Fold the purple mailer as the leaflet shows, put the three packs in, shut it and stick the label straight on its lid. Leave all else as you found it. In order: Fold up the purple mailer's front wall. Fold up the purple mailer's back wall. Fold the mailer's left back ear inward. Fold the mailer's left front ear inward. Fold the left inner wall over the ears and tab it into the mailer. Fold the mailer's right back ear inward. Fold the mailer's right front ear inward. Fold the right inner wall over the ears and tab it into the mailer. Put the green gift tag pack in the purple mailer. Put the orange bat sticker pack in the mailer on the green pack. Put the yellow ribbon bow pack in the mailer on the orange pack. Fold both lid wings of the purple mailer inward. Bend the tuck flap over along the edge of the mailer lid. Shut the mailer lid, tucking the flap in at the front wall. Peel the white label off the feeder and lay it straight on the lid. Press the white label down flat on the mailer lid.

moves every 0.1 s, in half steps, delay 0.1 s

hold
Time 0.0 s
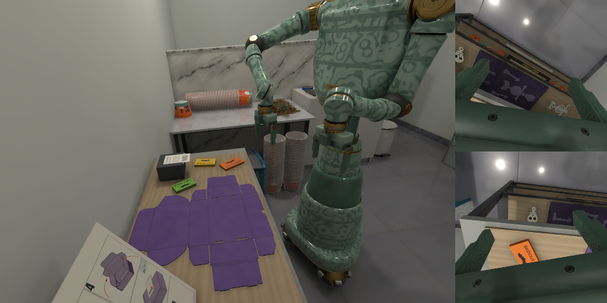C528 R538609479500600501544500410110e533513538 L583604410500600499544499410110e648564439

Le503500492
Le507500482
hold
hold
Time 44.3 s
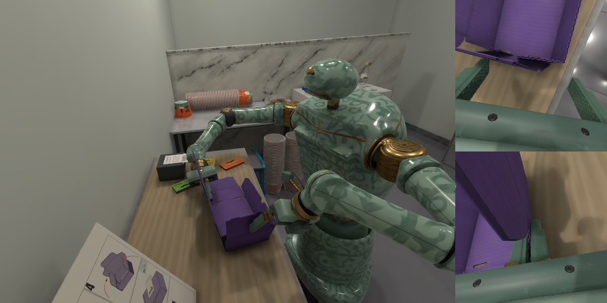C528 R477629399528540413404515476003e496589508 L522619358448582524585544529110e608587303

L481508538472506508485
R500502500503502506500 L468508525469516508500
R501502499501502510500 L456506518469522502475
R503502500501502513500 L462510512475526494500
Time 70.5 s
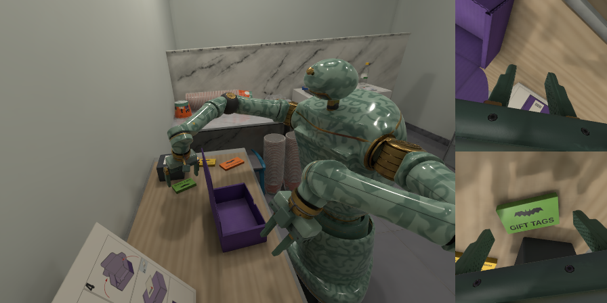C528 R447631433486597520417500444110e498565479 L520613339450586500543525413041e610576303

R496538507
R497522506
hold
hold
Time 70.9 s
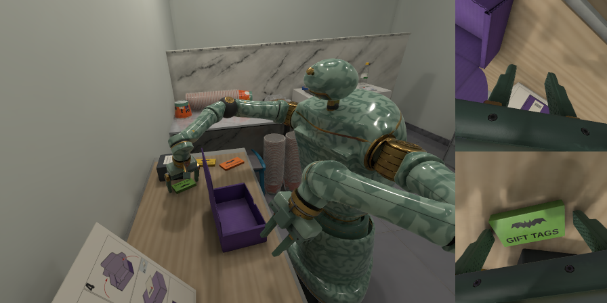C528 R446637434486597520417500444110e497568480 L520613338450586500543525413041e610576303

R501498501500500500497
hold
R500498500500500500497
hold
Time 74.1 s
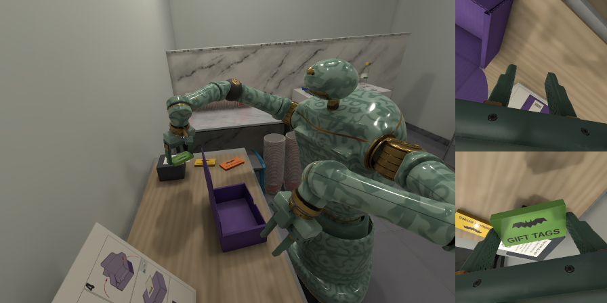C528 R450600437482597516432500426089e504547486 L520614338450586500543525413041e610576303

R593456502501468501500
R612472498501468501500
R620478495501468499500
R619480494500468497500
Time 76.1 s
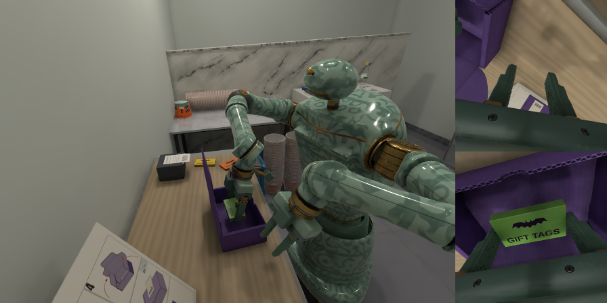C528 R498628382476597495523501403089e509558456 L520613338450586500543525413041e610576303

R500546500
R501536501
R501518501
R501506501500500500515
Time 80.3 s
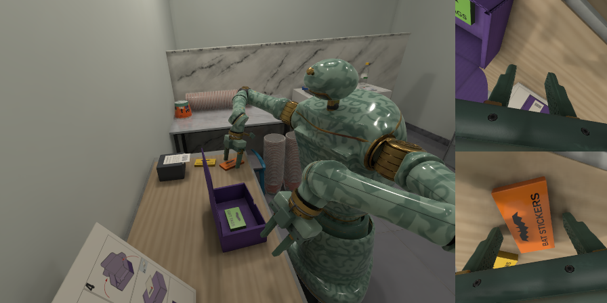C528 R497637472480597487557500418084e520574550 L520613339450586500543525413041e610576303

R499506501500500500497
hold
R499506501501500501497
hold
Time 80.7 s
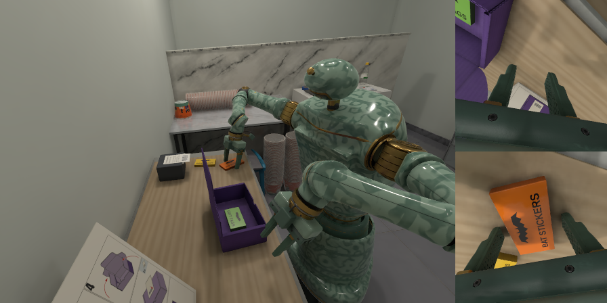C528 R497637472480597486557500418079e521574550 L520613338450586500543525413041e610576303

R499506501501500501497
hold
R499506501501500501497
hold
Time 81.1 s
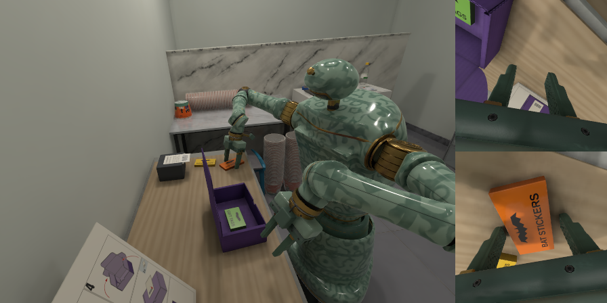C528 R497637472480597486557500418073e521574550 L520613338450586500543525413041e610576303

R500506503501500501497
hold
R499506504503500500497
hold
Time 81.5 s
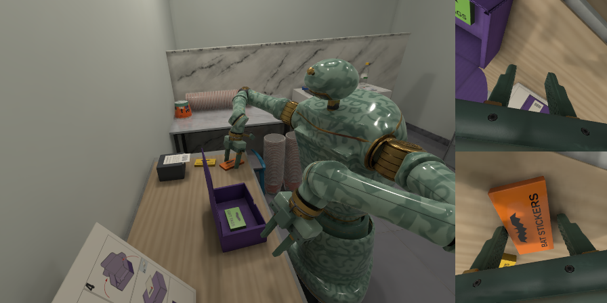C528 R497637471480597486557500418068e521574550 L520613338450586500543525413041e610576303

R500506503501500501497
hold
R500506503503500500497
hold
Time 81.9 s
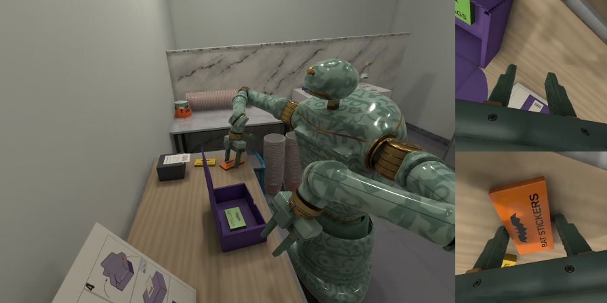C528 R497637472480597486557500418063e521574550 L520613338450586500543525413041e610576303

R497506503503500500497
hold
R499506504501500501497
hold
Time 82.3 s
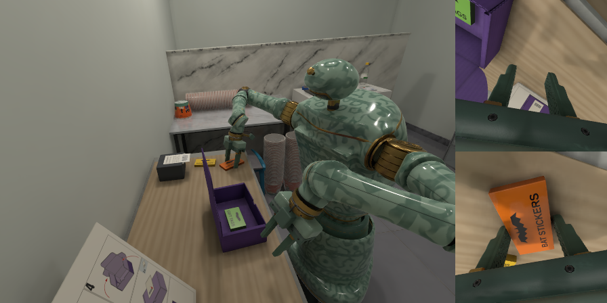C528 R497637472480597486557500418057e521574550 L520613338450586500543525413041e610576303

R500506503501500501497
hold
R499506501503500500497
hold
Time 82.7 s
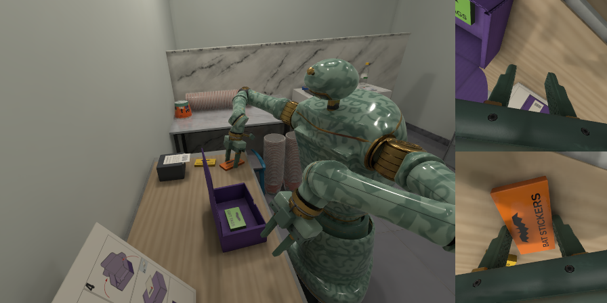C528 R497637472480597486557500418056e521574550 L520613338450586500543525413041e610576303

R500502503
R500494503
R501474504
R506446506e513480504
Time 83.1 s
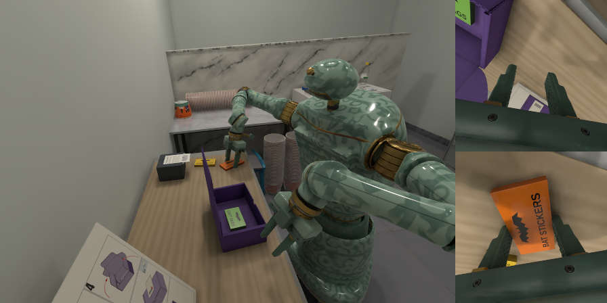C528 R497636472480597486557500418055e521574550 L520613339450586500543525413041e610576303

R507444504
R506470503
hold
hold
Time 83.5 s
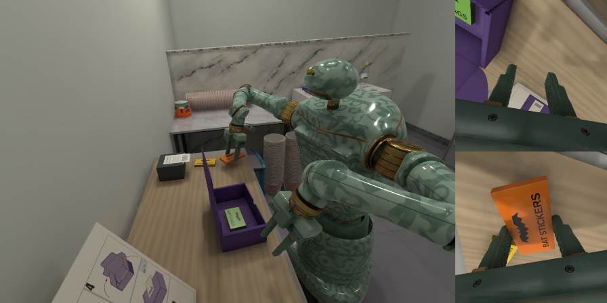C528 R498628473480597487557501418055e522571551 L520613339450586500543525413041e610576303

hold
R504480452500506500500
R506460403500512500500
R508452378500512500500
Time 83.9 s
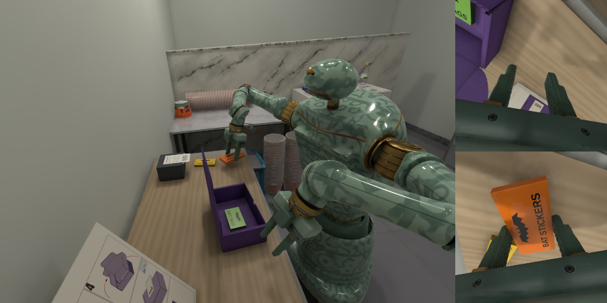C528 R498625466479597487555501416055e515564541 L520613339450586500543525413041e610576303

R511454379499512501500
R513456381497514500500e457442375
R516460379497514500500
R516466376497514500500
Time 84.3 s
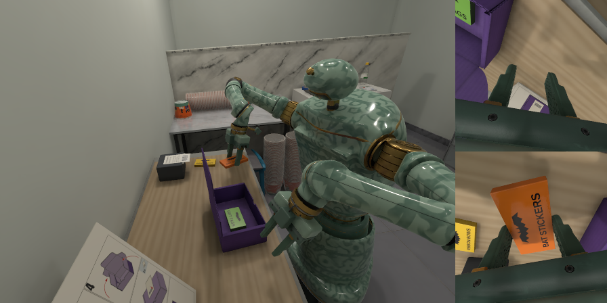C528 R500616441478597490546501411055e505552515 L520613339450586500543525413041e610576303

R518470374497514500500
R518472374500516500500
R516476376500516500500
R513482373497516500500
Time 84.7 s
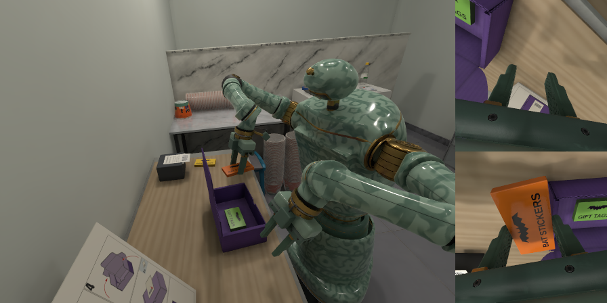C528 R503610414477597493536502407055e504547486 L520613339450586500543525413041e610576303

R508490376497516500500
R499496387499514501500
R490504404499512501500
R473516434
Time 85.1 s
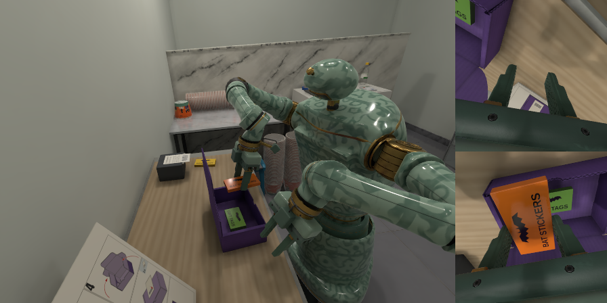C528 R504609390477597495526502403055e510548462 L520613338450586500543525413041e610576303

R460524464
R469518485
R487506496
R497498500499502501500
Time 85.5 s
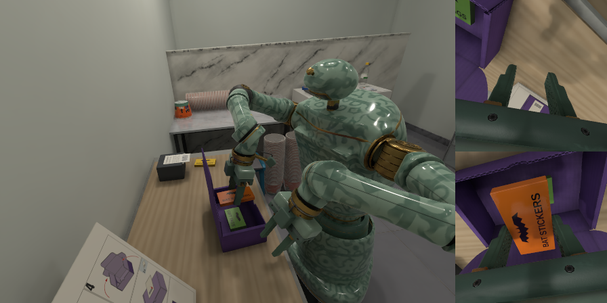C528 R498613382477597495524501403055e511552457 L520613338450586500543525413041e610576303

hold
hold
R497526500
R496552499
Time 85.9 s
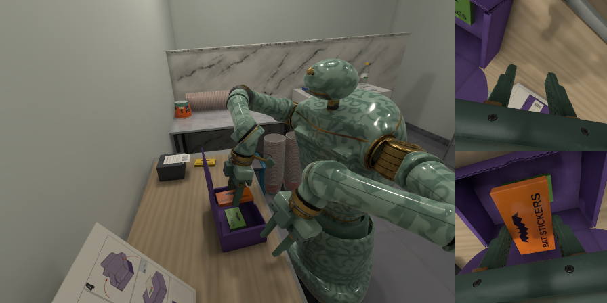C528 R498613382476597495523501403055e510553457 L520613338450586500543525413041e610576303

R496562499
R497558500
R500550500499498501500
R500544500
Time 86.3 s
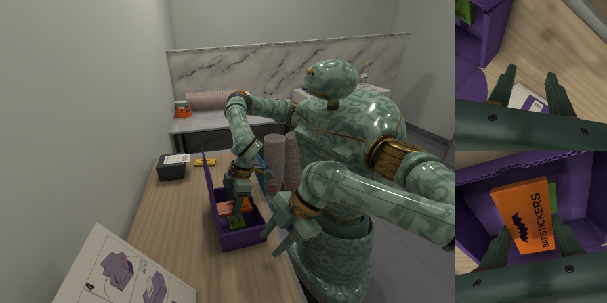C528 R497626382476597495523501403055e508560456 L520613338450586500543525413041e610576303

R501536501
R501528501
R501514501
R501504501500500500517
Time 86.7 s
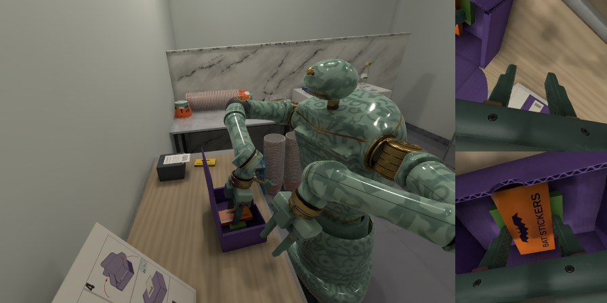C528 R497633382476597494524500403055e507563456 L520613338450586500543525413041e610576303

hold
hold
hold
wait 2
R500466500
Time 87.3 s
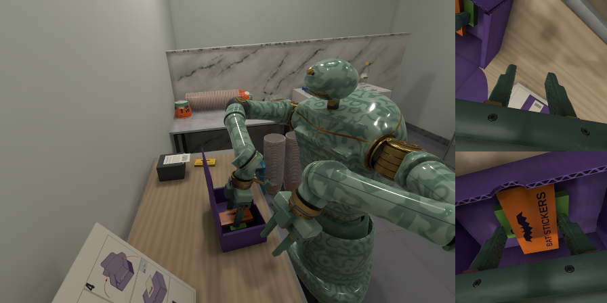C528 R497633382476597494524500403072e507563456 L520613339450586500543525413041e610576303

R500430500
R498406510
R495408524500502500500
R484436555
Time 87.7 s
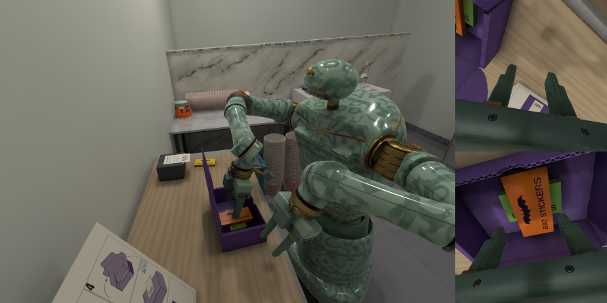C528 R497619383476597494524500403072e509553459 L520613338450586500543525413041e610576303

R476466584501504499503
R469488606501504499500
R464496615500504500500
R463502620500506500500
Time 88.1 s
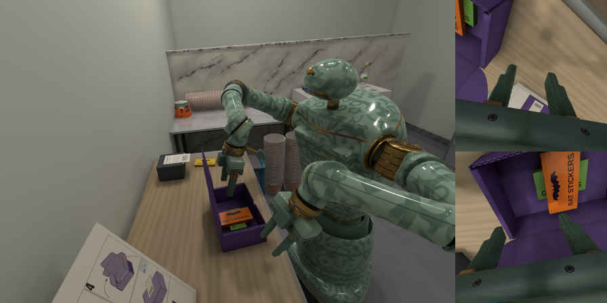C528 R491612401476597495522500402075e504549479 L520613338450586500543525413041e610576303

R464502621500508500503
R464502621501510499500
R464502621503512500503
R464502621503512500500
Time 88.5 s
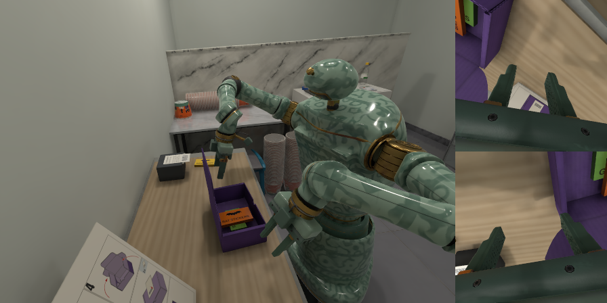C528 R483612427476597496516500401081e503550503 L520613338450586500543525413041e610576303

R464502621501512499504
R463502620500514500500
R463502620501516501504
R464504618503518500500
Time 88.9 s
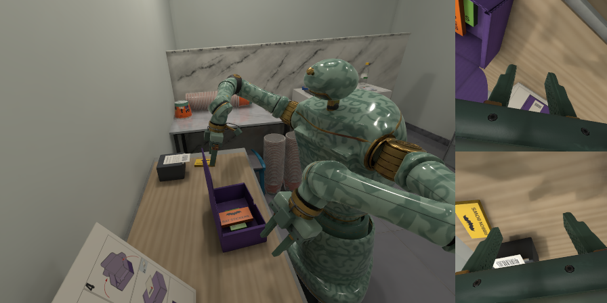C528 R475613452475597498507499400089e509553525 L520613339450586500543525413041e610576303

R463510614503516500500
R464532593500514500500
R468550567500510500500
R480538536503506500500
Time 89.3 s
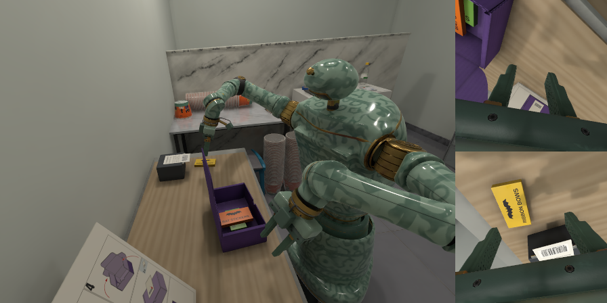C528 R468617473476597500496499400089e514561538 L520613339450586500543525413041e610576303

hold
hold
R501498501
R500504503500500500497
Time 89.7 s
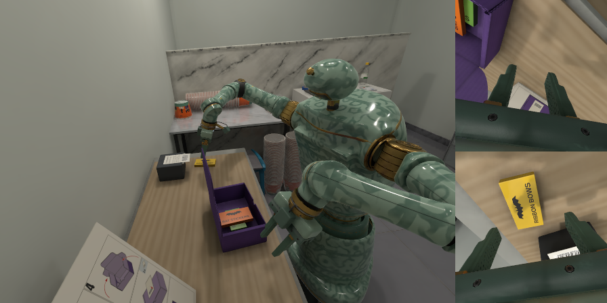C528 R466621476476597502494501400089e514561538 L520613338450586500543525413041e610576303

R497526506
R497550508500500500497
R496560510
R494556508499500501497
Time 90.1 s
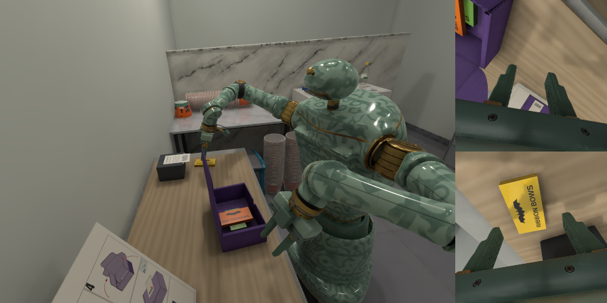C528 R466628477476597502494501400083e513565539 L520613339450586500543525413041e610576303

R491546506
R493538504
R496522501
hold
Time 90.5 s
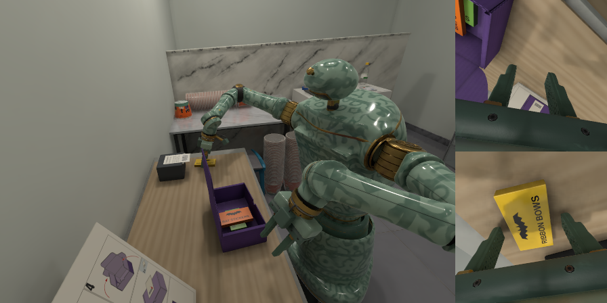C528 R464637478475597502494500400080e512568539 L520613339450586500543525413041e610576303

hold
R500502500500500500497
hold
R500502500500500500497
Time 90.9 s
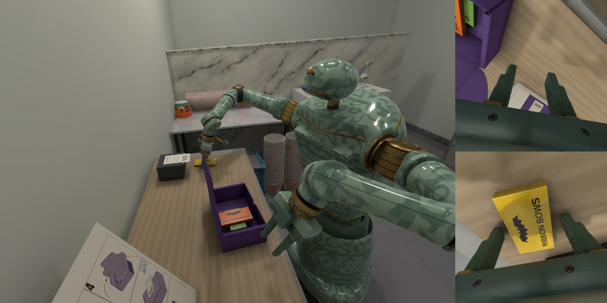C528 R464637478475597502494500400077e512568539 L520613339450586500543525413041e610576303

R501502501500500500497
hold
R501502501500500500497
hold
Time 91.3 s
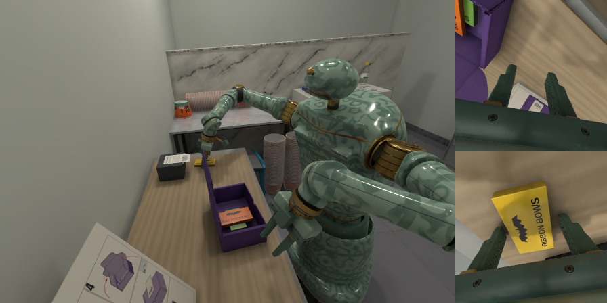C528 R464637478475597502494500400072e512568539 L520613338450586500543525413041e610576303

R501502501501500499497
hold
R501502501500500500497
hold
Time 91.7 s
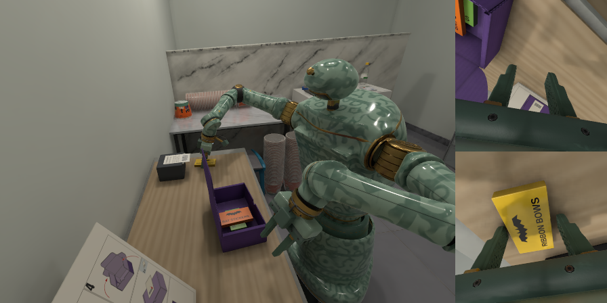C528 R464637478475597502494501400066e512568539 L520613338450586500543525413041e610576303

R501502501500500500497
hold
R501502501500500500497
hold
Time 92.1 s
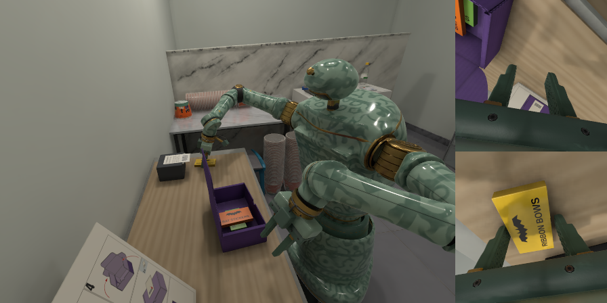C528 R464637478475597502494500400060e512569539 L520613339450586500543525413041e610576303

R501502501501500499497
hold
R501502501500500500497
hold
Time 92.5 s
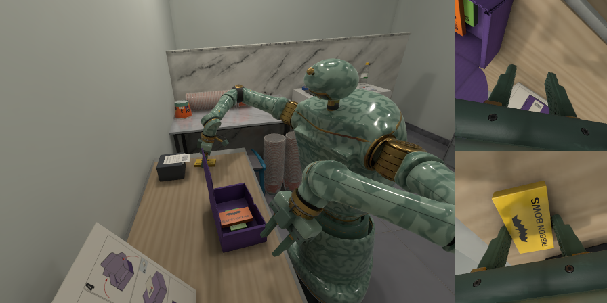C528 R464637478475597502494501400054e512568539 L520613338450586500543525413041e610576303

R501502501500500500497
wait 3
R501494501
R503484500
R506458500
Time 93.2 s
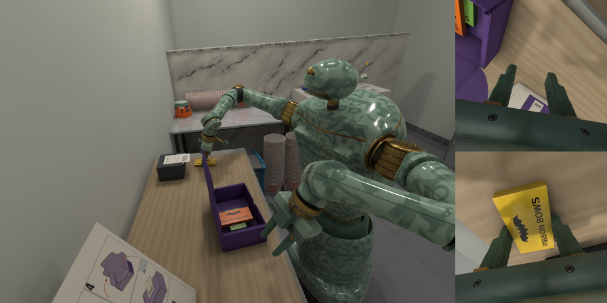C528 R464637478475597502494500400053e512568539 L520613339450586500543525413041e610576303

R510440499
R508454500
hold
hold
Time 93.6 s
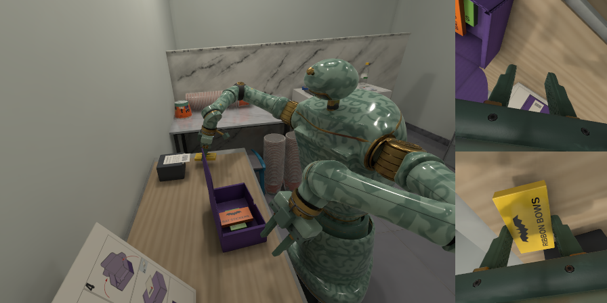C528 R465628478475597502494500400053e514565540 L520613339450586500543525413041e610576303

hold
hold
B498507496
B496519488
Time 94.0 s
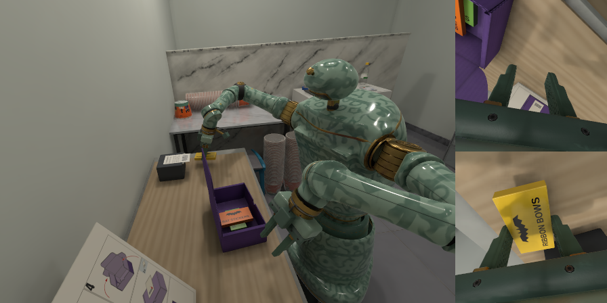C528 R465628478475597502494500400053e514565540 L520613339450586500543525413041e610576302

B493532480
B491542475
B490547472
B490548471
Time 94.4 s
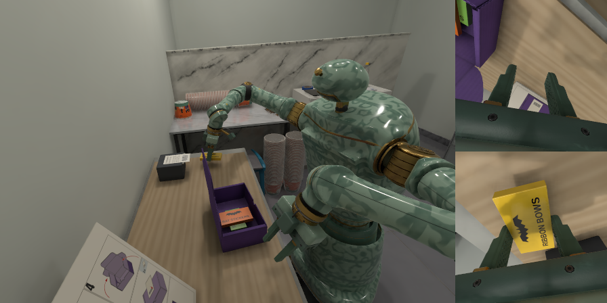C528 R475628476475597503488500401053e530565533 L522613333450586503537525411041e609576290

B491544474
B492535479
B495523486
B498510493
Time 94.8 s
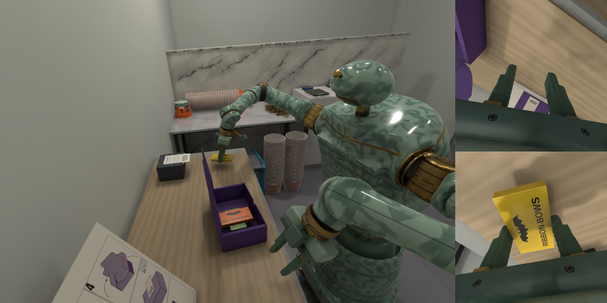C528 R487628471476597505481501402053e544565526 L523614326450586507531525408041e608576279

hold
hold
hold
hold
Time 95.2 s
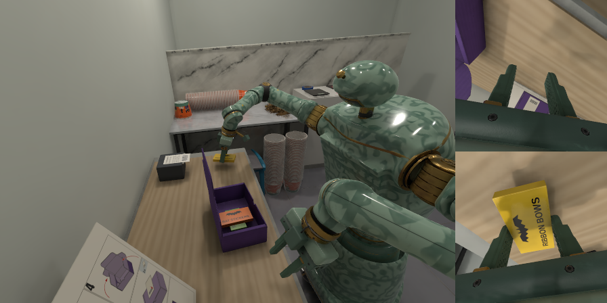C528 R488628472476597505481500402053e545565526 L523613326450586507530525408041e607576278

hold
hold
R511482451500490500500
R523466400500480500500
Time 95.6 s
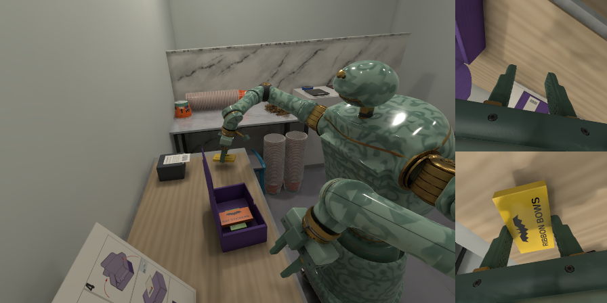C528 R489627468476597504483500401053e543564525 L523613326450586507530525408041e607576278

R528460376500476500500
R529462377500476500500
R529462380500478500500
R530462379499480499500
